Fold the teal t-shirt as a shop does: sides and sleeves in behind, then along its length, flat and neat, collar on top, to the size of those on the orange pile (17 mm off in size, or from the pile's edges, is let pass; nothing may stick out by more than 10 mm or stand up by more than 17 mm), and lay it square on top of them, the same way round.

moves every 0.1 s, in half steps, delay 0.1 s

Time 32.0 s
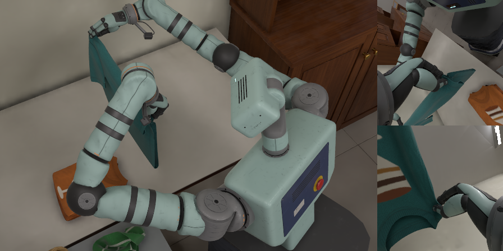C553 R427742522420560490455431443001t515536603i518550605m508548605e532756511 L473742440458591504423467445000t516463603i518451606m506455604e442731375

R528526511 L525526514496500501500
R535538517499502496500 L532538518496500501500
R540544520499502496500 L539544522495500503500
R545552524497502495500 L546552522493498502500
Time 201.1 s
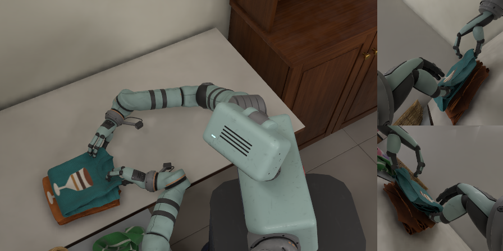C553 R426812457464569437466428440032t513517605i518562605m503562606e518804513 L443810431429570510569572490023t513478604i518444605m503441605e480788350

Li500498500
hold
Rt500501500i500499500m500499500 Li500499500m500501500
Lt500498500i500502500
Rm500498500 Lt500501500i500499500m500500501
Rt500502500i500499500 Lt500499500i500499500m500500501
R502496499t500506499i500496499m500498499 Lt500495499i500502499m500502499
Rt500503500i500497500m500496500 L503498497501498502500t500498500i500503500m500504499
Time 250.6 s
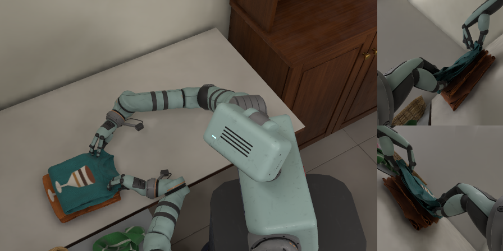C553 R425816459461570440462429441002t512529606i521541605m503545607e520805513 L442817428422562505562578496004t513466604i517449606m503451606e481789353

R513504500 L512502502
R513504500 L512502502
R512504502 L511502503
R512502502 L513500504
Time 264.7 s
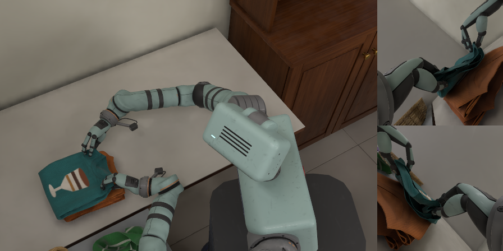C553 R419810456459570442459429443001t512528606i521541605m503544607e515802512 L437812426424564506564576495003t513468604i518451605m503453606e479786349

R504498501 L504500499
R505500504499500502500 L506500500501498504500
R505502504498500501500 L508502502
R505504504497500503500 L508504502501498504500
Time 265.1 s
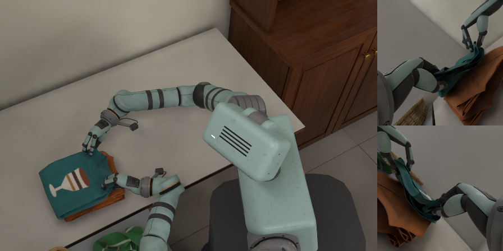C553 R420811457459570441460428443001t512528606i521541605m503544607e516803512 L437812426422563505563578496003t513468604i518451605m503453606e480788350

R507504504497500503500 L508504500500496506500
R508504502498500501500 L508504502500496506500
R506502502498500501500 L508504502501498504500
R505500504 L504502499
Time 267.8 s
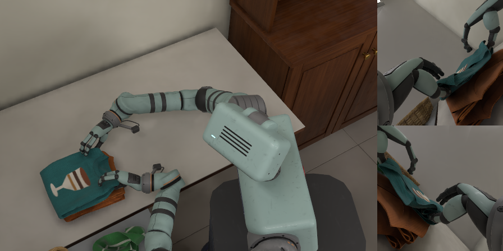C553 R419811457455566440460425448033t513516604i518562605m503562605e518806510 L436811427418557497557582502033t512483604i518438605m503437605e483792355

R508496502 L508496500
R510496503 L511496503
R511496505 L513498504e502498507
R513496506 L515498505e502498507
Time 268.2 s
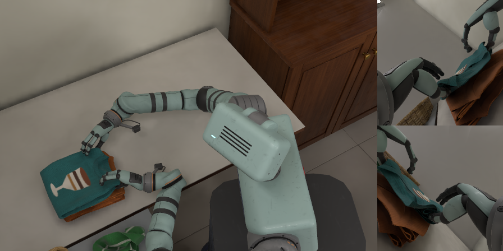C553 R421811458455566440460425448033t513516604i518562605m503562605e519806511 L438811428418557497557582502033t512483604i518438605m503437605e483792356

R515498507 L517496505
R516498509 L519498506
R516496509 L519498508
R516498509e510496507 L520496508
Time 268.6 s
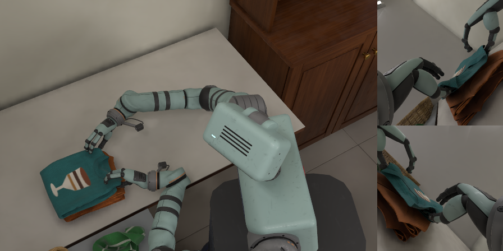C553 R423811460455566440460425448033t513516604i518562605m503562605e522806512 L442812430418557497557582502033t512483604i518438605m503437605e485794358

R516498509e510496507 L521496506
R518496510 L521498506
R517496512 L521498506
R516498511 L519498506
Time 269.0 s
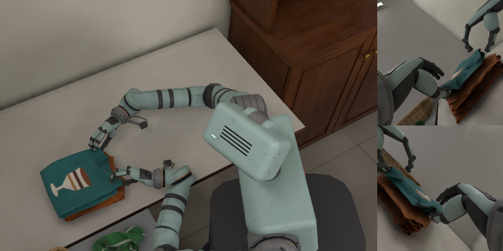C553 R427811463454566440460425448033t513516604i518562605m503562605e526806514 L446812432418557497557582502033t512483604i518438605m503437605e487796360

R514498508 L519498506
R512496508 L517496505
R512496508 L516496503
R510496507 L514496502
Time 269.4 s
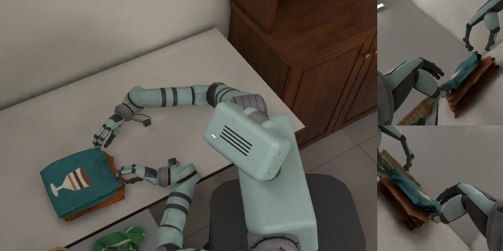C553 R429811465455566440460425448033t513516604i518562605m503562605e529805515 L449812433418557497557582502033t512483604i518438605m503437605e489798361

R508492507 L512492502501502498500
R508486507502500499500 L513488500502502494500
R507480506506500495500 L511480497501504490500e491490495
R505474506508502494500 L509474497500506487500e484484491
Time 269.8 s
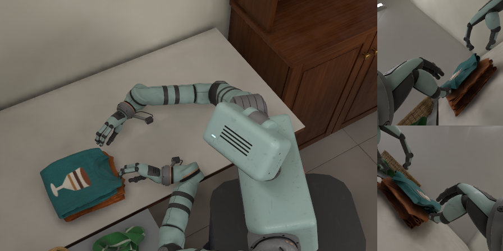C553 R431809467456568441459426446033t513516604i518562605m503562605e530803517 L452810434421561499561579501033t512483604i518438605m503437605e488798360

R503470505511502493500 L508470494500508485500e485484487
R501470502511502493500 L507468492500510485500
R498468501511502493500 L502468488499510483500
R492468500511502491500 L498470487499510481500
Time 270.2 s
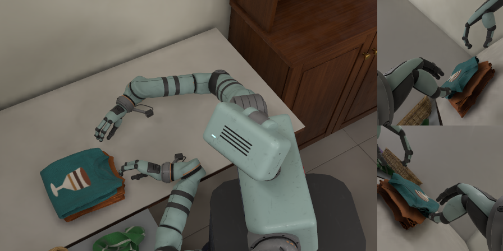C553 R431804468458574447455432442033t513516604i518562605m503562605e528793523 L453804433427569503569573497033t512483604i518438605m503437605e485795356

R488466498514504489500 L494468484498514479500
R485464495516504488500 L492464479496518478500e468460459
R481464492517504486500 L489462476496520478500e468452455
R481464494517504486500 L487462475497520476500e472452454
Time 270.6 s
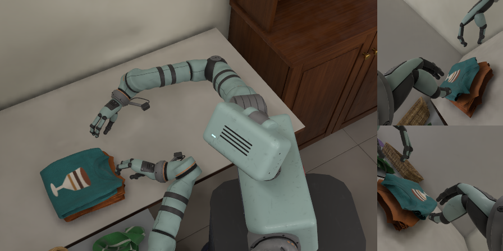C553 R428798468464582456448443436033t513516604i518562605m503562605e522778527 L452798429440580510579560487033t512483604i518438605m503437605e479788348

R481464494517504486500 L488464478495520475500e476452453
R480466492517504486500 L488468478492520477500e480454454
R481472492517504486500 L489472476494520477500e484458457
R481476492514504488500 L490476476494518479500
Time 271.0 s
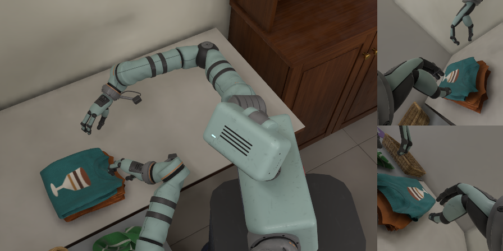C553 R423791468474592470439460431033t513516604i518562605m503562605e513765527 L449791424460591514585542470033t512483604i518438605m503437605e475778338

R481480492514504489500 L490480478493516481500
R484482491514504489500 L492484479493514483500
R482484490514504489500 L492486477493514483500
R480486490514504488500 L491488474493516483500
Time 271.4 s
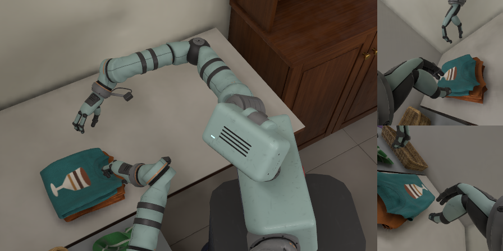C553 R419789467480596479435471430033t513516604i518562605m503562605e506761524 L447789420473595513586530459033t512483604i518438605m503437605e474772331

R481488488512502487500 L491488474493516483500
R483488488512502489500 L492488477492514485500
R484490489511502493500 L496490480491512487500
R488490492508502494500 L497492482493510489500
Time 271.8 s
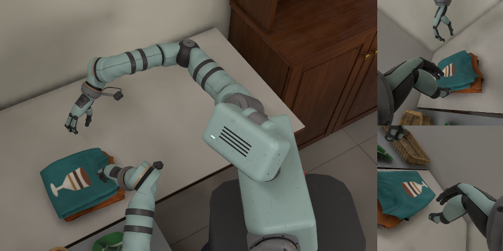C553 R414787465489599488431484429033t513516604i518562605m503562605e498760519 L445787415486599509584517448033t512483604i518438605m503437605e474768326

R492492493506502493500 L498494487496506493500
R495494494505502497500 L499494489497504495500
R499496496502502499500
hold
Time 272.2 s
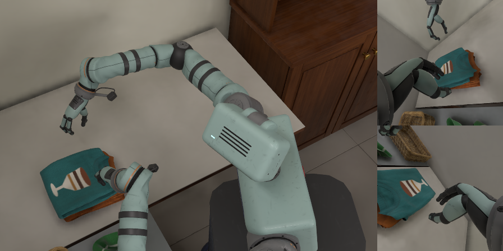C553 R412786464493599492430489430033t513516604i518562605m503563605e495759517 L445786412492599506582510443033t512483604i518438605m503437605e474767325

R502496499
hold
L502498499
R504496499499500502500 L504498501501498502500
R508498500497498503500 L505498504503496505500
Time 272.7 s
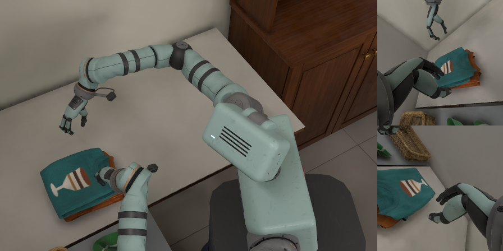C553 R412786464493599492430489430033t513516604i518562605m503563605e495759517 L445786412491599506582511444033t512483604i518438605m503437605e474767325

R514500502494498507500 L508500509504494507500
R518502503493498508500 L509502513505492510500
R519502506491498510500 L512502516509488513500
R521504506488496511500 L513504519511486514500
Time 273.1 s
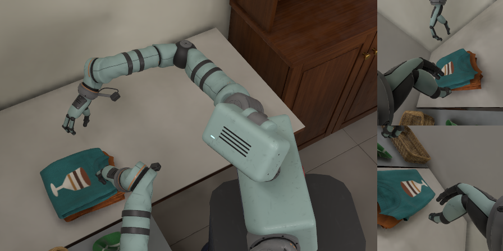C553 R415787465488598488431483429033t513516604i518562605m503563605e500760521 L446787415485598509584518449033t512483604i518438605m503437605e474769327

R523504507488496511500e532504518 L513506519508486515500
R525506506488496511500 L513506521507486517500
R525506506486496512500 L513508521507484517500
R522508504486496512500 L513510519507484517500
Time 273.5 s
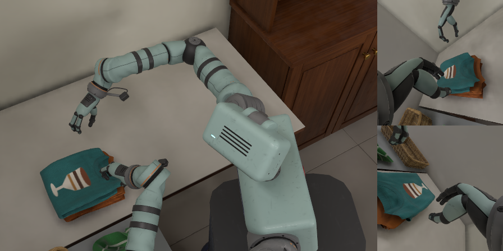C553 R419789466480595478435470430033t513516604i518562605m503563605e508761525 L448789420472595513586531460033t512483604i518438605m503437605e474773333

R522512504486496511500 L513510519509484519500
R522516503486496511500 L513514519508484521500
R525520501486496512500 L515520519506482523500
R527522502485496514500 L517524520506480523500
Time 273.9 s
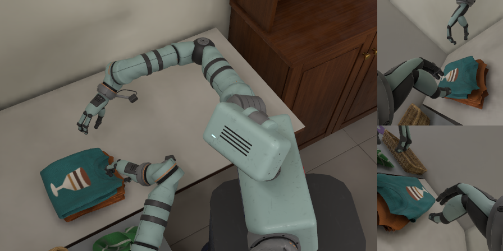C553 R423792467472590467441457432033t513516604i518562605m503563605e516766528 L449792424456589514585546473033t512483604i518438605m503437605e476780341

R527526502483496514500 L517526520506480523500e516538544
R525530501483496514500 L517528520505480525500e520536546
R523530499483496514500 L513530519505480525500e524538545
R522528496484496512500 L514528517503482524500e525534543
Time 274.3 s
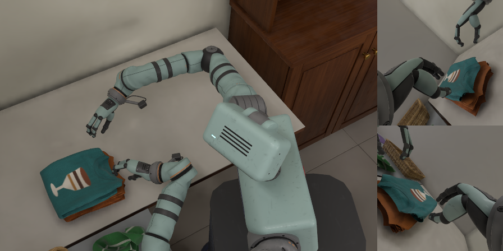C553 R428799467464582456448443437033t513516604i518562605m503563605e524781527 L452798429439579509578561488033t512483604i518438605m503437605e481790351

R518526495486496511500 L511526514502484521500e524528539
R514522494489498509500 L507524512501486517500e522522532
R511520491491498508500 L502520509500488513500
R507518490492498506500m500499500 L498520506501490511500m500501500
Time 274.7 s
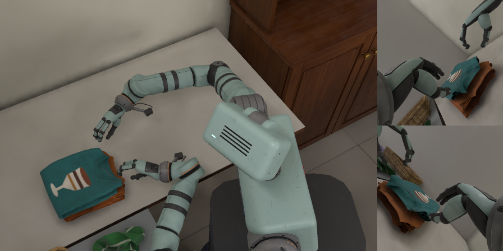C553 R432804466459574447454433442033t513516604i518562605m503563605e529793523 L453804432428569502569572498033t512483604i518438605m503437605e486795358

R503518489494498507500 L496520505501492511500
R502518488494498505500t500501500 L494518505499492510500
R500514487494498505500 L495514503499492510500
R500512487494500505500 L496512501500494508500
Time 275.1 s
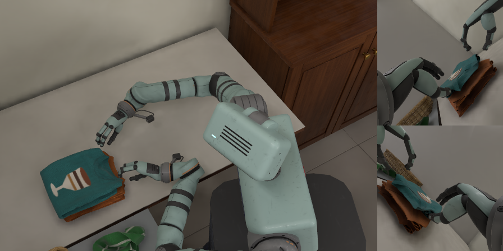C553 R432809464456569442458428445033t513517604i518562605m503562605e529801519 L452809434422563497563578502033t512483604i518438605m503438605e489798362

R500508492 L498510501501496504500
R502504494498500501500 L498504499501498502500
L501500498499498502500
hold
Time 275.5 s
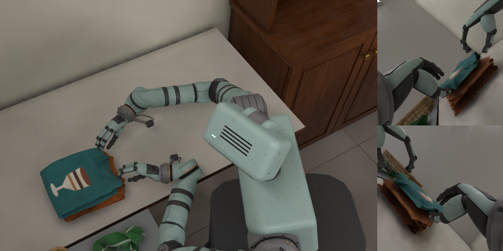C553 R431811462455567440460425447032t513517604i518562605m503562605e529804517 L451811434420560494560580504033t512483604i518438605m503438605e490799363

hold
hold
R499498498i500499500 L499498498t500498500i500502500
R497498495t500501500 L497500495502498501500t501493499i499504499m500501500
R493500494499502502500m500499500 L494502492501496502500t500498500i500501500m501500500
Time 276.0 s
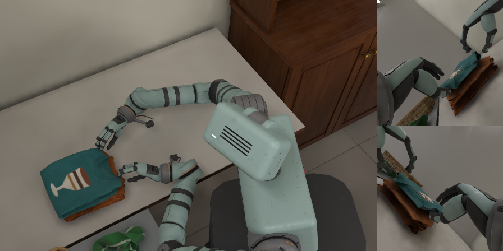C553 R431811462455567440460425447032t513517604i518562605m503562605e529804516 L450811434420560494560580504031t513482604i518439605m503438605e490799363

R490500493i500499500 L492502491t500495499i500503499m500502500
R490500491 L490500491499498502500t500503501i500499501m500501501
R490500491498502499500 L488500490499496502500
R490498493 L490500493e492490500
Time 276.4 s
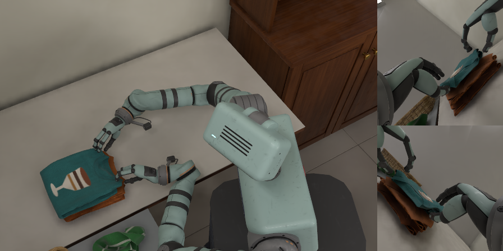C553 R428812461454566440459425448030t513518604i518561605m503561605e527805515 L447813432420559492558581506029t513481605i518440606m503439606e490799362

R490496493 L492496493t500501500
R490496491 L490494491
R490496491 L490496491
R488494490 L490496493
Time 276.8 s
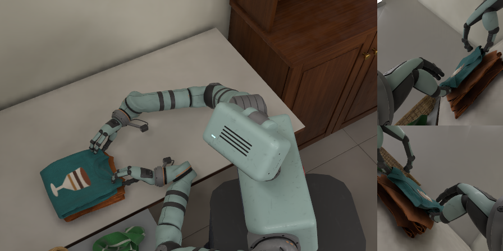C553 R426812459454566440459425449030t513518604i518561605m503561605e524806514 L445812431420559491558581506030t513482605i518440606m503439606e488797361

R488492490i500499500 L490494493
R492494493t500501500m500499500 L492494493
R493496494 L493496494t500499500i500501500m500501500
R495496494 L495496494
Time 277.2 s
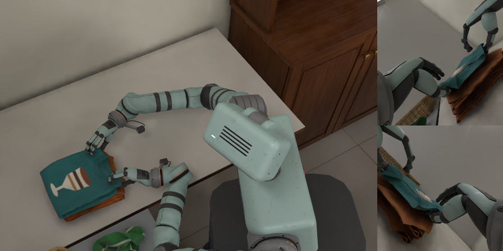C553 R423812458454566440459425449029t513518604i517560605m503560605e521806513 L443812429420559491558581506030t513482605i518440606m503439606e487796360

R497494495t500502500i500499500m500499500 Li500502500
R501494498t500504499i500497499 L501496498500502500500t500499500m500501500
Rt500502500i500497500m500498500 L502496499t500497500i500503500m500503500
R504498501502498501500t500502500i500499500m500499500 L505498497500502500500t500496499i500504499m500502499
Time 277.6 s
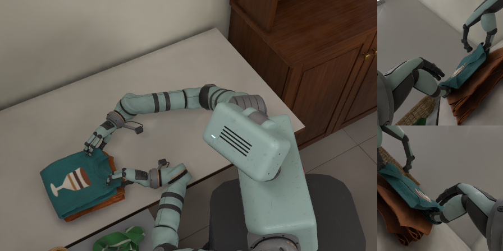C553 R422812457454566440459425449025t513521604i517558605m504559605e521806512 L442812429420559492559581506027t513481605i518442606m503441606e486795360

R504498501502496501500t500505499i500497499m500498499 L505500497500504500500t500492499i500507499m500503499
R504498501t500503500i500497500m500496500 L505502497500504500500t500496500i500503500m500504500
R504500501500498500500i500499500m500499500 L505502497501506498500t500499500i500502500m500501500
R504500501500496500500t500504499i500497500m500499500 L505502497501506498500i500501500m500501500
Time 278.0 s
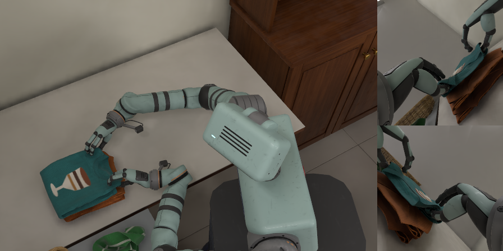C553 R423812458455566440460425447019t513524604i517555605m504556605e521806512 L443813429420559494559581504016t513475604i518447605m503445605e485795358

R504500501502496501500t500502500i500497500m500496500e493492502 L504500499500504500500t500497500i500505500m500505500
R504500501t500503500i500496500e494492505 L504500499500504500500m500505500
R503498503501498498500i500497500m500496500e496498501 L507502498501504498500i500505500m500505500
R504500501t499502500i500496500m500495500 L505502497501504498500t500497500m500505500
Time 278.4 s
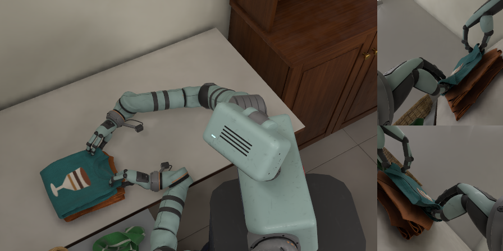C553 R423813459456567439461425446013t513527604i517552605m504553605e520805513 L443814429420560497560580502010t513473604i518451605m503449605e485795357

R504498501500498500500t499503500i500496500 Lt499497500
Rm500496500 L502498499t499497500
Rt500503500 Lt500498499i500503499m500501499
Rt500501500m500499500 Lt501493498i500507498m500503499
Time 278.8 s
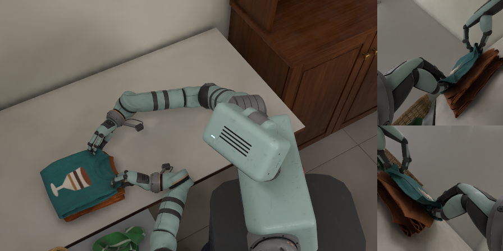C553 R423813459457567439462425446006t513530604i517548605m504548605e520805513 L443814429420560499560580501004t513470604i518454605m503453605e485795356

Rt501505499i500496499m500498499 Lt501489496i499509497m500504498
Rt501510497i500493498m500496498
R502498499t501511496i500493497m500495498 L505498497
Ri500493497 Li500508497
hold
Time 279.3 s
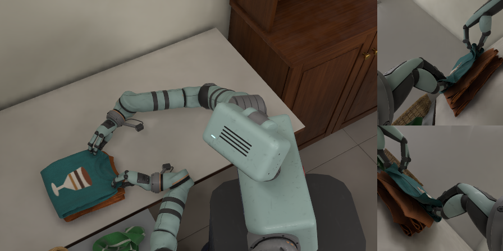C553 R423814459457567439462425446002t513532604i518546605m503547605e520805513 L444815429420560499560580501002t513469604i518455605m503454605e485795356

hold
Lm500504499
hold
hold
hold
Li499508497
hold
Lt501489497
hold
hold
Lt501489496i499509497m501504498
Lm501505498
hold
Lt501488496
hold
hold
Li499509496
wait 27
R504496499
R506496502 L504496499
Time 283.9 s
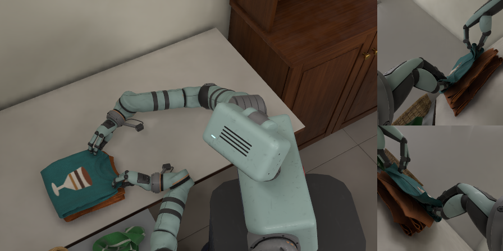C553 R424814459457567439462425446002t513532604i518546605m503547605e521805513 L444815429420560499560580501001t513469604i518456605m504455605e485795356

R506496502
R506498502 L504498501
R508498502 L506498502
R508498502
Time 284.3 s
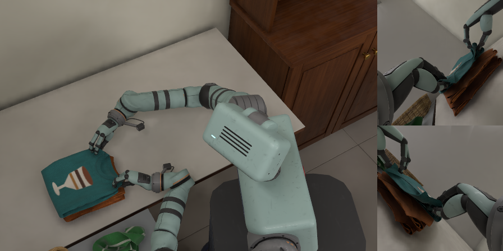C553 R424814460457567439462425446002t513532604i518546605m503547605e522805513 L444815430420560499560580501001t513469604i518456605m504455605e485795357

R509498505 L506496500
R509496505499500502500 L506496500
R508496502 L506496500
R508496502 L506496500
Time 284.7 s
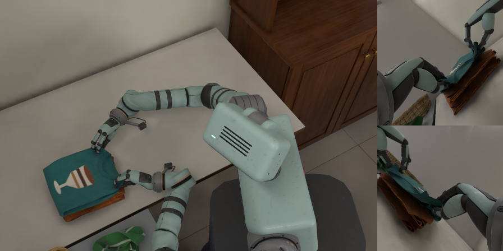C553 R426814461457566439462425446002t513532604i518546605m503547605e523805514 L445815430420560499560580501001t513469604i518456605m504455605e486796357

R509498505 L506498502
R509498505
R508496502 L504496499
R506496502 L506496500
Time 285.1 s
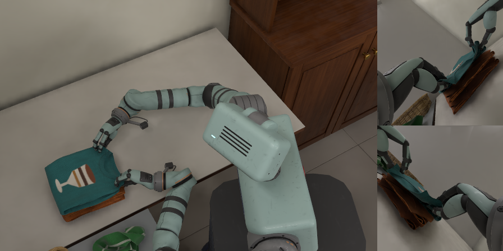C553 R427814462457566439462425446002t513532604i518546605m503547605e525805514 L446815430420560499560580501001t513469604i518456605m504455605e486796358

R506496502 Le497492503
hold
L502496499
R502498499
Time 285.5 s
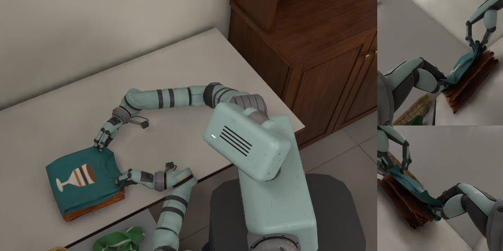C553 R428814463457566438462425446002t513532604i518546605m503547605e525805514 L446815431420560499560580501001t513469604i518456605m504455605e486796358

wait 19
Lt501489496i499508497
R501494498 L501494498t500493498i499503498m500501499
R501492496t501507498i499496499m500497499 L498492499t500499500i500497500m500497500
R500492494499502502500t500501500i499502500m500502500 L498492499499498502500t500501500i500496500m500496500
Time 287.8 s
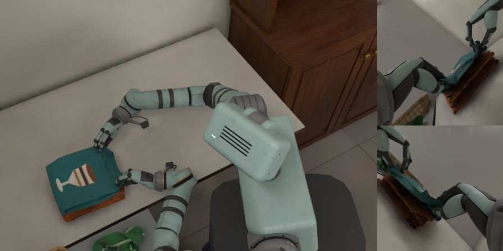C553 R428814463457566439462425446002t513532604i518546605m503547605e525805514 L446814431420560499560580501002t513469604i518454605m504453606e486795358

R498492493t500494501i499507501m500506500 L499492498t500507501i500491500m500492500
R498492493500502500500t500496501i500505500m500504500 L497492497t500504501i500496500m500497500
R498490493500502500500t500490501i500509500m500508500 L495490496501498502500t500507500i500493500m500494500
R498490493500502500500t500497500i500502500m500502500 L497490497t500502500i500499500m500499500
